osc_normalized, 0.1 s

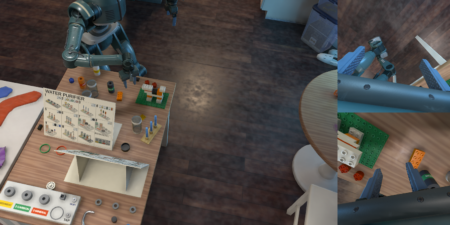R 452 -264 127, 1 0 -100, -38 -93 0, 48. L 347 277 242, 0 0 -100, 83 -56 0, 110. Base. Camera 1355 -1140 1567, -33 48 -81, 79 61 4

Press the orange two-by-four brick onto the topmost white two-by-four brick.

[-0.095, -0.065, -0.081, -0.008, -0.007, -0.227, 0.13, 0.000, 0.000, 0.000, 0.000, 0.000, 0.000, -1.00, 0.000, 0.000, 0.000]
